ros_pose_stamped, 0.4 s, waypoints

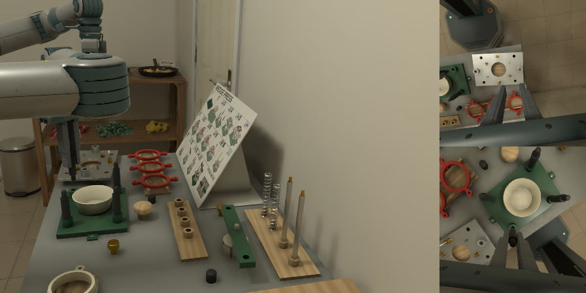R 407 73 920, 1 0 -100, -71 -70 -1, 18. L 462 341 1047, 0 0 -100, 1 100 0, 31. Base. Camera 536 -932 1326, 25 90 -35, 97 -25 4
right_pose: {position: {x: 0.4066, y: 0.0731, z: 0.9200}, orientation: {x: -0.922, y: 0.387, z: -0.006, w: 0.000}}
right_gripper: {position: 0.0177}
left_pose: {position: {x: 0.4623, y: 0.3405, z: 1.0470}, orientation: {x: -0.005, y: -1.000, z: -0.001, w: 0.000}}
left_gripper: {position: 0.0306}
base: {forward: 0.0000, left: 0.0000, turn_left: 0.000}

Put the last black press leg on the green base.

right_pose: {position: {x: 0.4029, y: 0.0752, z: 0.8973}, orientation: {x: -0.921, y: 0.388, z: -0.002, w: 0.001}}
right_gripper: {position: 0.0097}
left_pose: {position: {x: 0.4625, y: 0.3397, z: 1.0471}, orientation: {x: 0.001, y: -1.000, z: 0.000, w: 0.000}}
base: {forward: -0.0006, left: 0.0006, turn_left: 0.000}
